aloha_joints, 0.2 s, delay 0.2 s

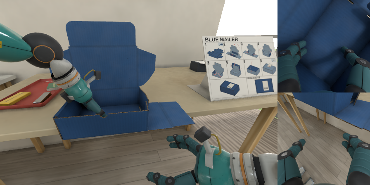R joints 5 48 -36 122 21 -27 103, 375 -121 776, 64 58 -51, 68 -74 1, 100, tips 0 -59 146, 12 58 146, -12 58 147. L joints 84 44 -88 86 -100 45 -84, 549 59 821, 26 -33 -91, -84 -54 -4, 92, tips 0 55 145, 12 -54 147, -12 -54 146. Torso joints 476. Base. Head -11 26. Camera 195 -17 1061, 88 -17 -44, -19 -98 0
[1.466, 0.774, -1.537, 1.506, -1.747, 0.785, -1.474, 0.73, 0.000, 0.055, 0.145, 0.012, -0.054, 0.147, -0.012, -0.054, 0.146, 0.084, 0.833, -0.636, 2.134, 0.358, -0.472, 1.806, 0.79, 0.000, -0.059, 0.146, 0.012, 0.058, 0.146, -0.012, 0.058, 0.147, 0.476, 0.000, 0.000, 0.000, -0.191, 0.454]

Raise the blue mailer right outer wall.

[1.444, 0.758, -1.540, 1.464, -1.725, 0.775, -1.512, 0.71, 0.000, 0.050, 0.146, 0.012, -0.054, 0.147, -0.012, -0.059, 0.147, 0.229, 0.807, -0.688, 2.009, 0.372, -0.446, 1.793, 0.79, 0.000, -0.060, 0.146, 0.012, 0.058, 0.146, -0.012, 0.058, 0.146, 0.475, 0.000, 0.000, 0.000, -0.192, 0.454]
